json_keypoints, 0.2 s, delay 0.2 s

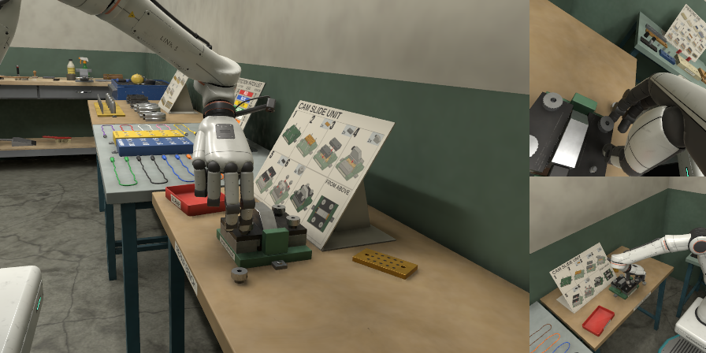R 534 146 81, 1 0 -100, -12 -99 0, 35, tips 21 41 176, 35 101 179, 9 92 178, -14 57 93, -30 56 84. Base. Camera 316 -655 389, 32 91 -26, 95 -31 4
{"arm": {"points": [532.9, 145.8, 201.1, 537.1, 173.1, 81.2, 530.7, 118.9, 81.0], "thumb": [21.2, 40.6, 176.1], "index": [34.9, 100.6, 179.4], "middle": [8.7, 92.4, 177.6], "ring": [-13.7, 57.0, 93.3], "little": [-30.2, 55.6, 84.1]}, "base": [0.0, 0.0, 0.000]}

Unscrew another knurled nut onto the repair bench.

{"arm": {"points": [564.2, 140.5, 201.6, 567.2, 158.3, 81.7, 563.2, 124.0, 81.5], "thumb": [22.3, 45.3, 175.1], "index": [33.0, 90.0, 177.4], "middle": [8.7, 89.9, 176.7], "ring": [-14.5, 56.8, 86.1], "little": [-28.7, 56.7, 77.1]}, "base": [-0.1, -0.1, 0.000]}
